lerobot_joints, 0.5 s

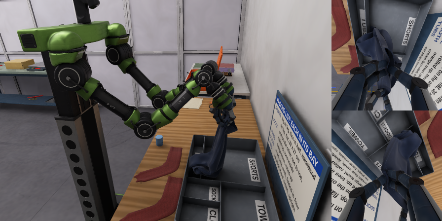R joints -17 40 94 -24 -92 -140, 706 -62 364, 19 14 -97, -87 48 -10, 0, tips 0 -8 146, 12 10 147, -12 6 146. L joints -12 40 94 1 -87 -160, 705 54 364, 9 -26 -96, 100 4 8, 0, tips 0 11 144, 12 -7 145, -12 -4 146. Torso joints 688. Base. Camera 662 -968 849, -23 88 -42, 97 23 -5
{"right_j1.pos": -17.4, "right_j2.pos": 39.8, "right_j3.pos": 94.0, "right_j4.pos": -23.9, "right_j5.pos": -91.6, "right_j6.pos": -139.8, "right_grip.pos": 0, "right_thumb_x.pos": 0.0, "right_thumb_y.pos": -8.3, "right_thumb_z.pos": 145.5, "right_index_x.pos": 11.5, "right_index_y.pos": 9.8, "right_index_z.pos": 146.8, "right_middle_x.pos": -11.5, "right_middle_y.pos": 6.3, "right_middle_z.pos": 146.4, "left_j1.pos": -12.0, "left_j2.pos": 39.8, "left_j3.pos": 94.0, "left_j4.pos": 1.2, "left_j5.pos": -87.0, "left_j6.pos": -160.5, "left_grip.pos": 0, "left_thumb_x.pos": 0.0, "left_thumb_y.pos": 10.8, "left_thumb_z.pos": 143.7, "left_index_x.pos": 11.5, "left_index_y.pos": -7.0, "left_index_z.pos": 145.2, "left_middle_x.pos": -11.5, "left_middle_y.pos": -4.2, "left_middle_z.pos": 146.0, "t1.pos": 688.0, "forward.pos": 0.0, "left.pos": 0.0, "turn_left.pos": 0.0}

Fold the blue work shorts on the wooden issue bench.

{"right_j1.pos": -15.0, "right_j2.pos": 45.8, "right_j3.pos": 76.0, "right_j4.pos": -19.9, "right_j5.pos": -84.6, "right_j6.pos": -138.9, "right_grip.pos": 0, "right_thumb_x.pos": 0.0, "right_thumb_y.pos": 17.8, "right_thumb_z.pos": 130.4, "right_index_x.pos": 11.5, "right_index_y.pos": -10.6, "right_index_z.pos": 137.2, "right_middle_x.pos": -11.5, "right_middle_y.pos": -14.1, "right_middle_z.pos": 135.6, "left_j1.pos": -11.7, "left_j2.pos": 45.6, "left_j3.pos": 76.3, "left_j4.pos": -0.5, "left_j5.pos": -79.6, "left_j6.pos": -161.0, "left_grip.pos": 0, "left_thumb_x.pos": 0.0, "left_thumb_y.pos": -10.4, "left_thumb_z.pos": 132.4, "left_index_x.pos": 11.5, "left_index_y.pos": 8.8, "left_index_z.pos": 137.7, "left_middle_x.pos": -11.5, "left_middle_y.pos": 14.1, "left_middle_z.pos": 136.1, "t1.pos": 688.1, "forward.pos": 0.1, "left.pos": 0.1, "turn_left.pos": 0.0}
